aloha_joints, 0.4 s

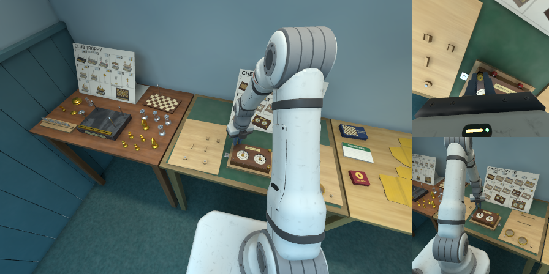R joints -15 39 113 0 28 167, 529 126 66, 0 0 -100, 47 -88 0, 14. Torso joints 520. Base. Camera -3 166 764, 60 13 -79, 21 -98 0
[-0.265, 0.675, 1.980, -0.004, 0.488, 2.923, 0.13, 0.520, 0.000, 0.000, 0.000]

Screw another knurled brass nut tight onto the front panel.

[-0.267, 0.678, 1.979, -0.006, 0.486, 2.949, 0.26, 0.519, 0.000, 0.000, 0.000]
